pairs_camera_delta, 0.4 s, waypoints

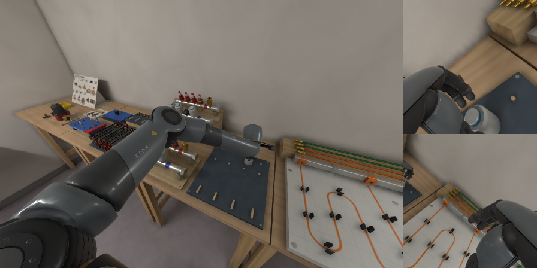R 470 80 182, 0 82 58, 38 -53 76, 96, tips 17 -13 122, 29 106 123, 6 107 125, -18 107 121. L 266 109 727, 0 81 58, -44 52 -73, 51, tips 17 -13 124, 27 -80 125, 6 -80 125, -13 -40 67. Base. Head 22 36. Camera 574, 0 -81 -58

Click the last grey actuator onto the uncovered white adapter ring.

R: position x=+0 y=+0 z=+0 | L: position x=+0 y=+13 z=+9 rotation rx=+0.1 ry=+0.0 rz=+0.0 grip=+1 thumb thumb_x=+0 thumb_y=+0 thumb_z=+0 index index_x=+0 index_y=+0 index_z=+0 ring ring_x=+0 ring_y=+0 ring_z=+0 | base forward=+0 left=+0 turn_left=+0.0
